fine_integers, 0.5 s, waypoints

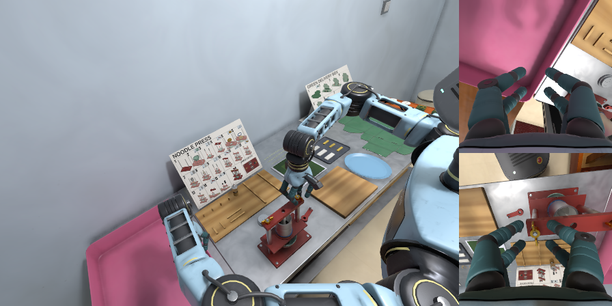R 381 -6 230, 0 0 -100, 34 94 0, 34, tips 19 -25 131, 19 25 131, -19 25 131, -19 -25 131. L 564 330 175, 0 0 -100, 18 -98 0, 28, tips 18 22 131, 19 -22 131, -19 -23 131, -19 23 131. Base. Camera 161 458 832, 59 -53 -61, -75 -64 -17
38121,-608,23029,-5428,-30936,2,3388,1858,-2519,13093,1857,2489,13097,-1857,2497,13103,-1857,-2500,13107,56422,32995,17505,31273,2771,52,2831,1829,2240,13083,1857,-2211,13104,-1857,-2264,13080,-1857,2252,13095,0,0,0

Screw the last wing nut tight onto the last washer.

38227,-773,22998,-2919,-31228,-92,1813,1858,-1645,13093,1857,1666,13095,-1857,1634,13103,-1857,-1637,13106,56436,32980,17503,31285,2772,50,2850,1826,2193,13079,1857,-2197,13088,-1857,-2239,13077,-1857,2302,13088,10,-14,1
